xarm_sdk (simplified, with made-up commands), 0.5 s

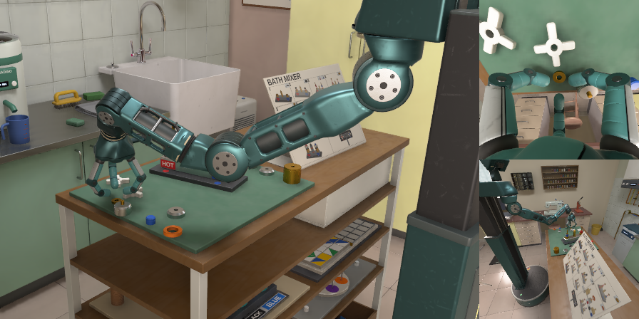R 590 269 36, 0 0 -100, -89 45 0, 34, tips 0 -25 136, 22 13 137, -22 13 137. Base. Camera -417 900 568, 65 -68 -35, -71 -70 4
arm.set_servo_cartesian([590.1, 269.1, 36.5, 180.0, 0.1, -116.6])
arm.set_gripper_position(196)
arm.move_thumb(0.0, -25.4, 136.2)
arm.move_index(21.9, 12.7, 136.9)
arm.move_middle(-22.0, 12.7, 136.7)
base.move(0.0, 0.0, 0.0)

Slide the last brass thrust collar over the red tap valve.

arm.set_servo_cartesian([589.8, 268.8, 10.1, 180.0, 0.1, -116.6])
arm.set_gripper_position(118)
arm.move_thumb(0.0, -22.2, 134.3)
arm.move_index(16.2, 9.0, 133.4)
arm.move_middle(-16.3, 9.1, 133.2)
